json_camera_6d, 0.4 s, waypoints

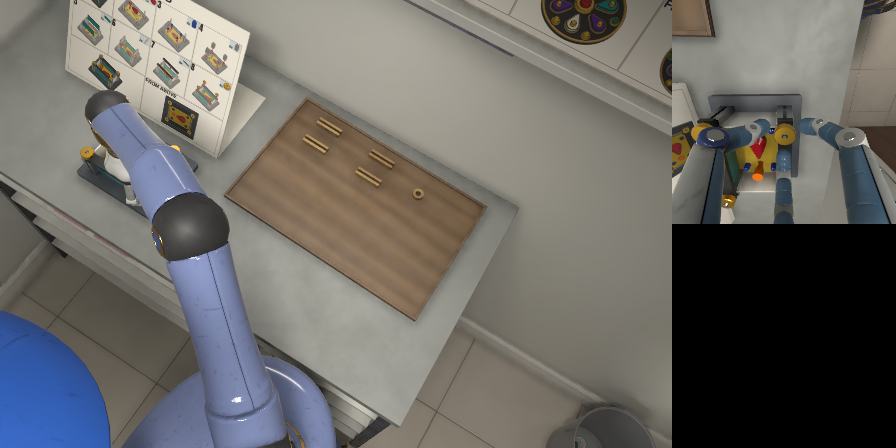R -383 -79 1246, -8 40 91, -88 40 -25, 38, tips 0 -27 146, 24 14 147, -24 13 146. Base. Camera 2079, 7 -40 -91
{"arm": {"position": [-0.383, -0.079, 1.246], "rotation": [0.460, 0.828, -0.321, -0.885, 0.396, -0.246], "gripper": 0.038, "thumb": [0.000, -0.027, 0.146], "index": [0.024, 0.014, 0.147], "middle": [-0.024, 0.013, 0.146]}, "base": [0.000, 0.000, 0.000]}

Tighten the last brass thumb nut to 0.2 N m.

{"arm": {"position": [-0.383, -0.079, 1.246], "rotation": [0.957, 0.287, -0.045, -0.280, 0.871, -0.404], "gripper": 0.037, "thumb": [0.000, -0.026, 0.146], "index": [0.024, 0.014, 0.147], "middle": [-0.024, 0.013, 0.146]}, "base": [0.000, 0.000, 0.000]}
